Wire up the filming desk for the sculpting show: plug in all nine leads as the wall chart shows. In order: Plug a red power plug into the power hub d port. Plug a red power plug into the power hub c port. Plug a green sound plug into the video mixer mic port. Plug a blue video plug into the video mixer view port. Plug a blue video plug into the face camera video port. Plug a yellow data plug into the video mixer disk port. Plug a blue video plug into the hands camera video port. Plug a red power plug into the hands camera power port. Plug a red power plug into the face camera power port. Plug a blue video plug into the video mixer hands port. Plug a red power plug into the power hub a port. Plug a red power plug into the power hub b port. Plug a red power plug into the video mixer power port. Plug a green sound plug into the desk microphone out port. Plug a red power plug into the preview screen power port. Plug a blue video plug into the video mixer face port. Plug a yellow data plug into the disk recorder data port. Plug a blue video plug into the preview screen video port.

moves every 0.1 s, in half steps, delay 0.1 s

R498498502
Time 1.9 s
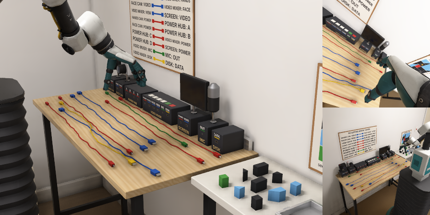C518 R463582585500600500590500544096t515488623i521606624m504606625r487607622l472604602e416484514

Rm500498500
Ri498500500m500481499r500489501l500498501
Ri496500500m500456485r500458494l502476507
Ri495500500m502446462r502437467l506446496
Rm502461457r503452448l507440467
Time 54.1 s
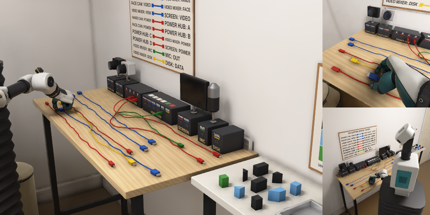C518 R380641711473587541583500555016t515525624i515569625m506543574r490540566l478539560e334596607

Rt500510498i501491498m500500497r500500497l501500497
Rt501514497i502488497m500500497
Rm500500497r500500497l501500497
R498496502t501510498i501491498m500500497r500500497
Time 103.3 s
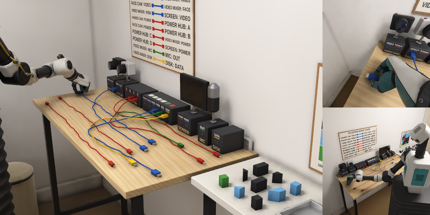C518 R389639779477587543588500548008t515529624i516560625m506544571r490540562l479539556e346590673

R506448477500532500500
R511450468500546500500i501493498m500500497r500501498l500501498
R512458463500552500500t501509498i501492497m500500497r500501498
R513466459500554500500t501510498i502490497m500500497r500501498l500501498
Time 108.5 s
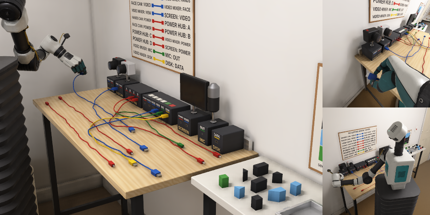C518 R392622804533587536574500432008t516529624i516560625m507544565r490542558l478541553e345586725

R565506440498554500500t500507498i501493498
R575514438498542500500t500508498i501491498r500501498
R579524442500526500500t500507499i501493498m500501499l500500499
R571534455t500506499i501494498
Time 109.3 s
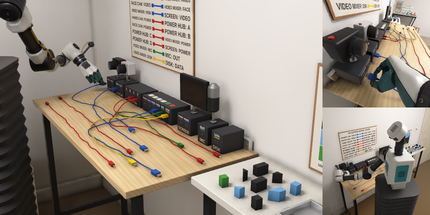C518 R416632788543587524549500413008t516529625i516560625m507545564r490542557l478542552e360587723

Rl501499501
hold
hold
hold
hold
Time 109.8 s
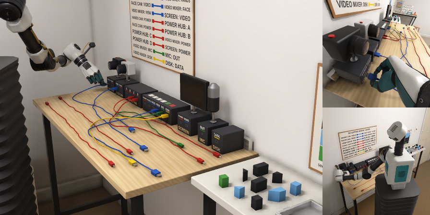C518 R417633788542588524549500413008t516529625i516560625m507544565r490542558l479541553e361587723

R502496498498496500500
R504494499
R504494499
R502496500500498502500
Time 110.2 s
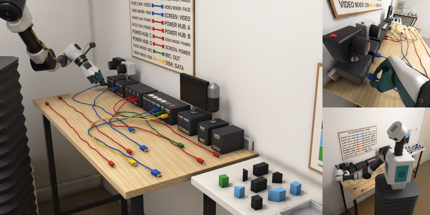C518 R417633788541588524550500413008t516529625i516560625m507544565r490542558l479541553e361587723

R502496500
R504496499500500500500
R504496501
R504496501
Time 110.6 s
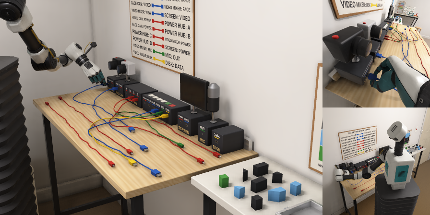C518 R419633789541588524550500414008t516529625i516560625m507544565r490542558l479541553e362586724

hold
R500496500
Rt502508498i501492498m500500499l500501499
Rt502510497i502491497r500501499
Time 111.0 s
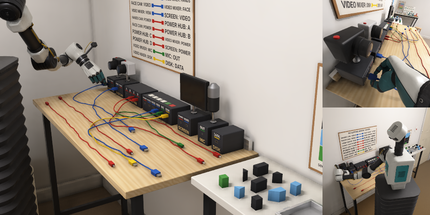C518 R419633789541588524550500414008t515529625i516560625m507544565r490542558l479541553e362586724

Rt502511497i502489497m500501498l500501499
Rt502512497i502488496r499501499
Rt502513496i502486495r499500499l500500499
Rt502514496
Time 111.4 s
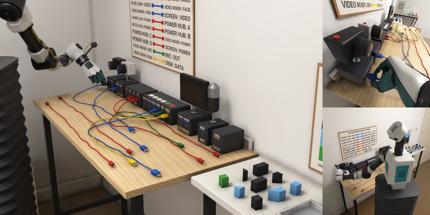C518 R419633789541588524550500414008t516530624i516560625m507545563r490543557l478542552e362586724

R500496500t502517495i503483494
R501498504500506500500t503526490i505474489
R503498508500510500500t504530488i506471486
R506496509502510500500i506471486
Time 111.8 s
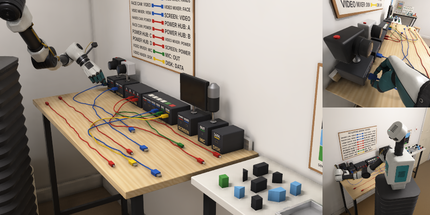C518 R419633790541588522547500412007t515531624i516560625m507545563r490543556l478542551e362584727

R510496508502508500500i506470486
R512496508
R514496510
R516496509
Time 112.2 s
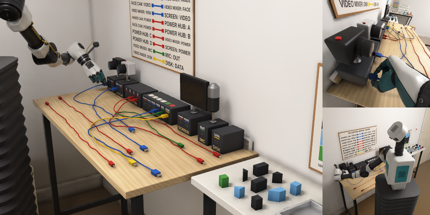C518 R420633791542588520544500410006t514532624i515560626m507545563r490543556l478542551e363580730

R516496509
hold
R512496508502500498500
Rt508527489i506468484
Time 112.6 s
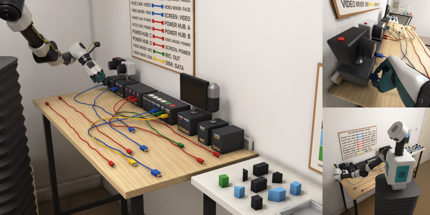C518 R421633791542589520544500410006t512533623i515561626m507545563r490543556l478542551e364580731

hold
R509498507t508522492i505474489
R502498502t503509498i502490497
R497496496t500499500i500501500
R497496496t500497500i500503500
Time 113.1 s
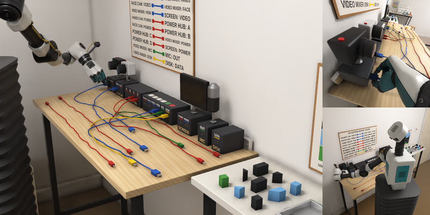C518 R421633791542588520544500410006t512532623i515561626m507545563r490543556l478542551e363580731

R495496497t500496500i500504500
R488478490500490500500t501494500i499506499m500500503r500499504l500500502
R479460481500480500500t502496500i499504499m500499506l500499503
R473454474502466498500t502499501i500502500m499499504r501497504l501498506
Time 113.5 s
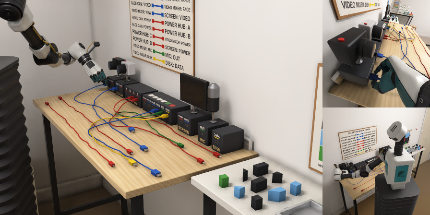C518 R420630790541588523548500412015t513526624i515567625m507545565r490542558l478541552e363586724

R475460472502456498500m499499506r501497504l501499504
R478466467500448498500i500499500m499499505r500498503l500500503
R478470469500444500500t501500500m500500505r500500502l500500502
R480476467502442500500r500500502
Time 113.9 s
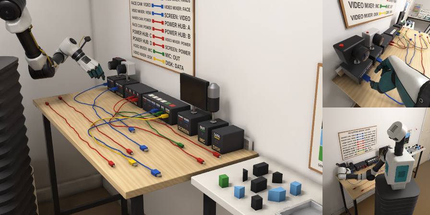C518 R415623785534588534571500429015t514526625i515569626m506543572r490539563l478540557e362595711

R480478467502440498500r500500502
R482480467502442498500r500501501l501500501
R482482467502440498500r500501501
R482486467502440500500r500501501l500499501
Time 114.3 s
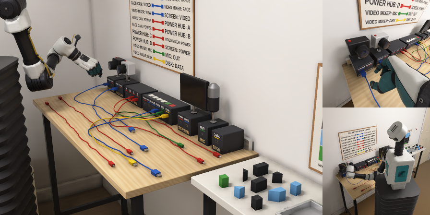C518 R410619778514587547596500471015t515526624i515568625m506544574r490540565l479540559e366603686

R482490467502440500500
R481492463502442500500
R481492461502442500500
R476496453500446498500
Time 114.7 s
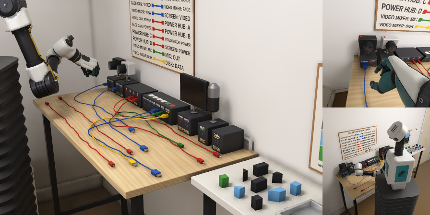C518 R406617771493587549599500514015t515526624i515568625m506544574r490540566l478539560e382599664

R465504441500454500500
R461518436500470500500
R463530437500486500500
R472530456
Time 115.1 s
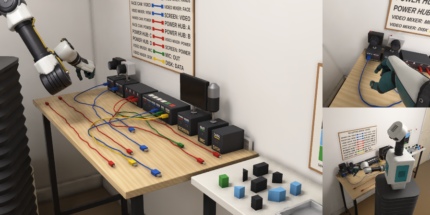C518 R400619760481587546591499541015t515526624i515568625m506544574r490540566l478539560e392591648

R484516480
R496504499
hold
hold
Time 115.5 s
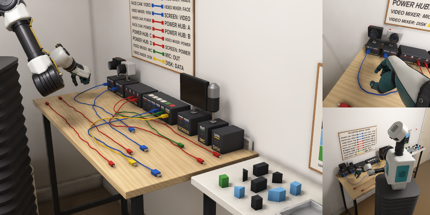C518 R396623754480587546591499542015t515526624i515568625m506544574r490540566l478539560e388590641

hold
hold
R497498505
hold
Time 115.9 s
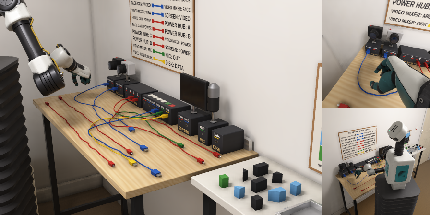C518 R396623754480587545591499542015t515526624i515568625m506544574r490540566l478539560e388590641

hold
hold
B499503503
B495513512
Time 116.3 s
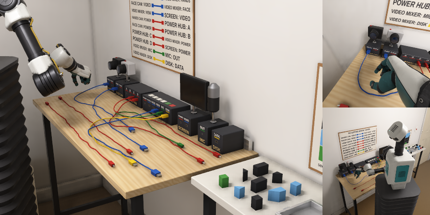C518 R396623754480587546591499542015t515526624i515568625m506544574r490540566l478539560e388591641

R494498501500500500500 B491524522
R488494500 B488531528
B489529526
B493521518
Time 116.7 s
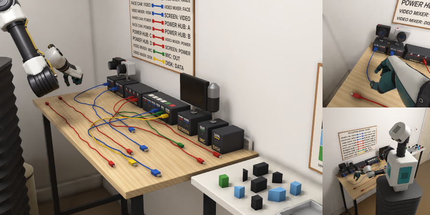C518 R379623756477587544587499548015t515526624i515568625m506544574r490540566l478539560e376591643

hold
hold
hold
hold
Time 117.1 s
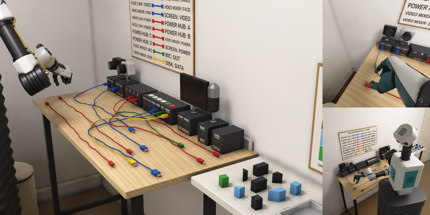C518 R373623756476587544586499550015t515526624i515568625m506544574r490540566l478539560e376590644

hold
hold
hold
hold
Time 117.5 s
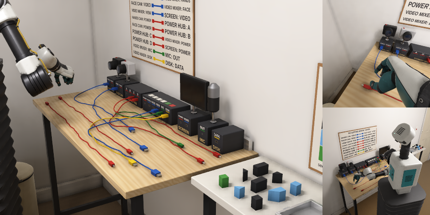C518 R374623757476587544586499550015t515526624i515568625m506544574r490540566l478539560e375591644

hold
R493514493
R485526484
R485532482498500500500
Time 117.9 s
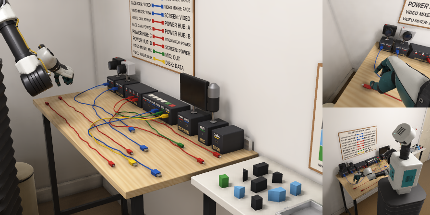C518 R373625755476587543586499550015t515526624i515568625m506544574r490540566l478539560e372592641

R488530490
R493520497
R498506500
hold
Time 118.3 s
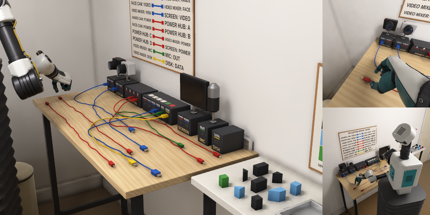C518 R372630753475587543586500550015t515526624i515568625m506544574r490540566l478539560e368593640

hold
hold
R489516516
R481534532
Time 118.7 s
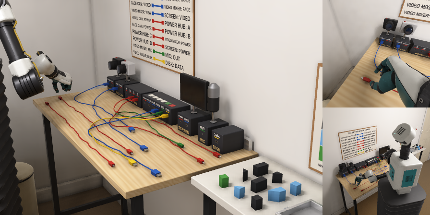C518 R372631753475587543586500550015t515526624i515568625m506544574r490540566l478539560e366594641

R481540532
R487538520
R493526509
R498514502500500502500
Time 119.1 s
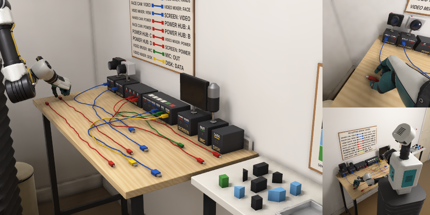C518 R369639758475587543586500550015t515526624i515568625m506544574r490540566l478539560e358598645

hold
hold
hold
R496498501t500506500i500494500
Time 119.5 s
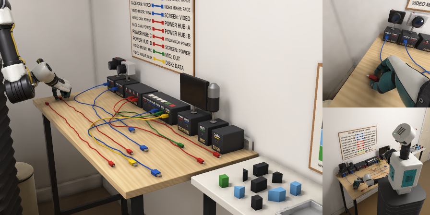C518 R369641759474587543586501550015t515526624i515568625m506544574r490540566l478539560e358599645

Rt500503500i500495500
Rt500507499i501494499m500500499r500500499l501500499
Rt500504500i501495500m500500501r499500500l501500500
Rt500504500m500500501
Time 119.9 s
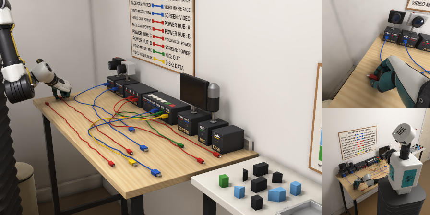C518 R369641759474587543586501550008t515530624i515563625m506544574r490540566l479539560e358599645

Rt500503500i500497500r500500501
Rt500504500i500497500
Rt500504499i500496499m500500499
Rt501509497i502490497m500500497r500500497l500500498
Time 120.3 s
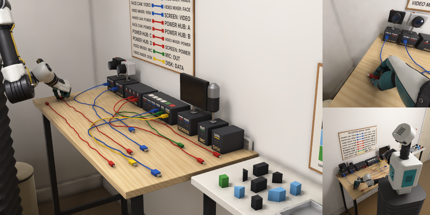C518 R369641759474587543586501550002t515534625i516559626m506544575r490540566l479539560e358599645

Rt501513495i502486495
R500494502i502487495m500500497r500500497l501500497
R500472502t501513496i502486495m500500497r500500497l501501497
R505446503m500500497r500500497
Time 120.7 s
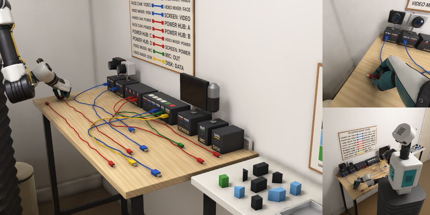C518 R369640759474587543586501550000t515535624i516557625m506544571r490540563l479539557e358599645

R522422510m500500497r500500497l500500498
R542410517500502498500m500500497r500500497l500500498
R559422524500514498500
R570442529500528500500m500500497r500501498l500501498
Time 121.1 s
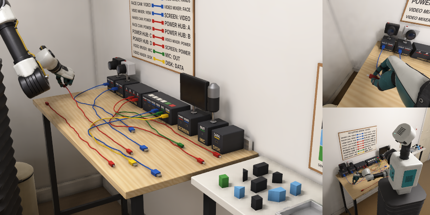C518 R376624761476587544587500549000t515535624i516557625m507544567r490540559l479540554e372594647

R568462529500542500500
R557478525500552500500m500500497r500501498l500501498
R546490522498558500500
R542496521498558498500
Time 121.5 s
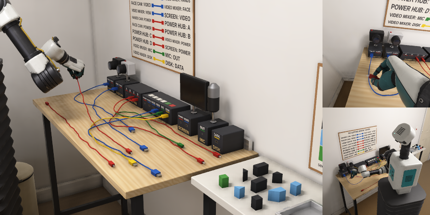C518 R392617767493587549599501513000t514535624i516557625m507544564r490541557l478541551e378594662

R542502521498556498500t502514495i502487495m500501499r499502499l500501499
R542506521500558498500
R540510521500558500500
R538512520498558500500
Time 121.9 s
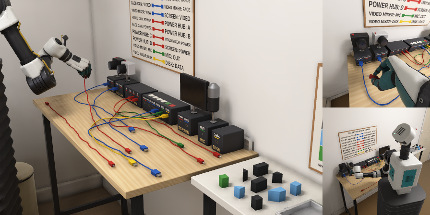C518 R401618771511587548597501477000t514536624i516557625m507545563r490543556l478542551e371598674

R538514520498558498500
R538516522500556498500
R539520524500556500500
R538526522498556500500
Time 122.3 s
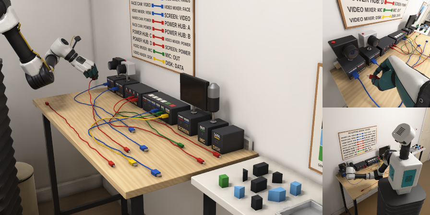C518 R412622776532587538576501435000t514536624i516557625m507545563r490543556l478542551e364596697

R536530520498550500500
R533532517500542498500
R527534514500528498500t503513496
R520532509500518500500
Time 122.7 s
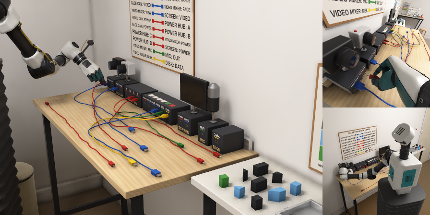C518 R419629779541587526554500416000t514536624i516557625m507545563r490543556l478542551e362591710

R509518505
hold
hold
R497496496500500500500
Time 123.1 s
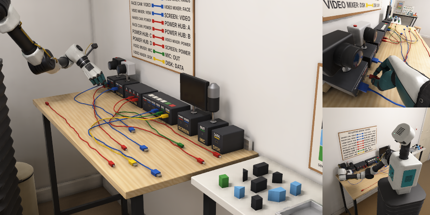C518 R421633780542587524549500413001t515535624i516557625m507545563r490543556l478542551e361587716

hold
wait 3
R499494496
R499494494
hold
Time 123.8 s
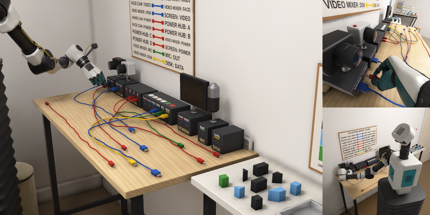C518 R421633780542587524549500413001t515535624i516557625m507545563r490543556l478542551e361588716

hold
hold
R500496498502506498500
R500496498502512498500
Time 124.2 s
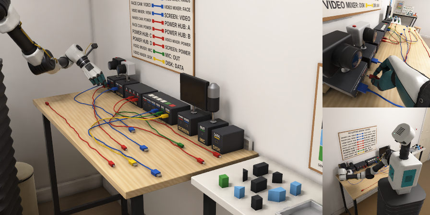C518 R422633779543587523548500412001t515535624i516557625m507545563r490543556l478542551e361587716

R500496500502512498500
R500496500502510498500
R502496500
R504496501500502500500
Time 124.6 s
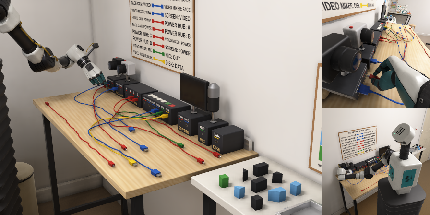C518 R422633780546586521542500409001t515535624i516557625m507545563r490543556l478542551e361585719

R506496501
R506496501
R504496501
R504496501
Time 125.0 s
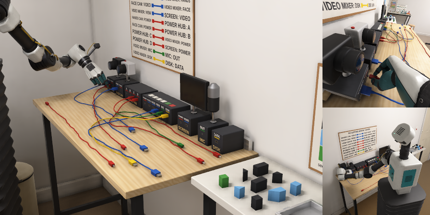C518 R424633781546586521541500409001t515535624i516557625m507545563r490543556l478542551e361584720

hold
Rt504514495
hold
hold
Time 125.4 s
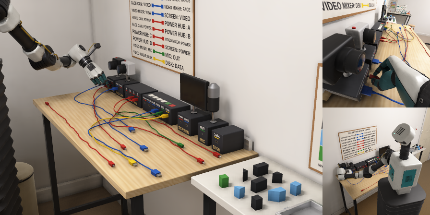C518 R424633781546586521541500409001t515535624i516557625m507545563r490543556l478542551e361584721

hold
R500494500500502500500t505521492i504480491l500500501
R498494502500504500500t506529487i506473486
R501496504500508500500
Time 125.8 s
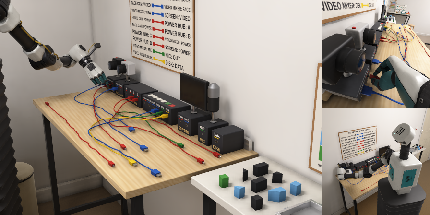C518 R424633781546587520541500409000t515536624i516557625m507545563r490543556l478542551e361583721

R503498506502514500500t506529487i506473486l501500500
R506496509502514500500
R508496509500512500500
R510496508
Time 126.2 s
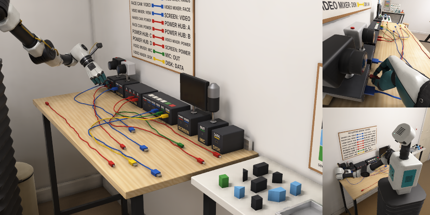C518 R424633782547587516532500405000t514537623i516557625m507545563r490543556l478542551e360578727

R512496508
R514496508502500498500
R514496508
R511496506
